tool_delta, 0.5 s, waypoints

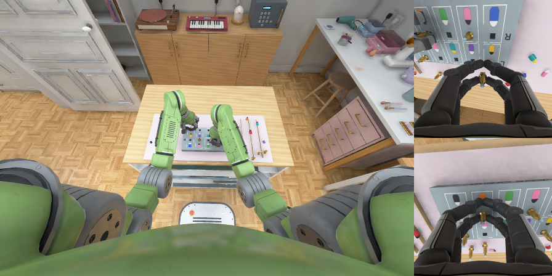R 60 733 381, 0 100 2, -100 0 5, 0, tips 18 -7 146, 18 7 146, -18 12 146, -18 -12 146. L -85 682 451, 17 97 18, -99 16 6, 0, tips 18 8 146, 18 -6 146, -18 -13 146, -18 12 146. Base. Camera 784, 0 88 48, 100 0 0

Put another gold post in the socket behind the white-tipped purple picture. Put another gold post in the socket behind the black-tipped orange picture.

R501500499500500500501t500502499i500498499m500494498r500505498 L501500499500500500500t500497499i500504498m500505498r500496498 B500499500
